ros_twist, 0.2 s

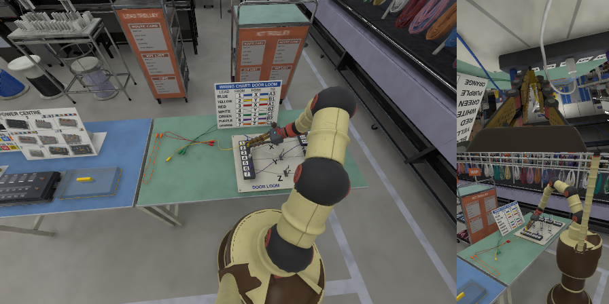R 578 -94 80, 17 84 -52, -96 27 12, 12. Base. Head -13 57. Camera 44 172 895, 53 -12 -84, -22 -98 0

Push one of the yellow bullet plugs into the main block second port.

twist: {linear: {x: 0.000, y: 0.004, z: -0.021}, angular: {x: 0.00, y: 0.00, z: 0.00}}
gripper: {position: 0.000}
cmd_vel: {linear: {x: 0.000, y: 0.000}, angular: {z: 0.00}}
head: {pan: 0.00, tilt: 0.00}
